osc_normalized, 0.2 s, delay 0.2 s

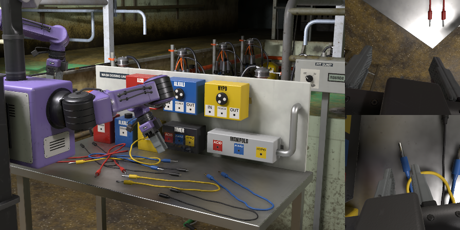R 582 -202 56, 14 -48 -87, -96 -29 0, 30. L 441 233 282, -6 13 -99, -91 -42 0, 94. Base. Camera -996 -1213 610, 83 51 -22, 52 -85 0

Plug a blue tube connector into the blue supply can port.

[-0.004, -0.004, -0.033, -0.009, -0.008, 0.005, 0.37, 0.000, 0.000, 0.000, 0.000, 0.000, 0.000, -1.00, 0.000, 0.000, 0.000]
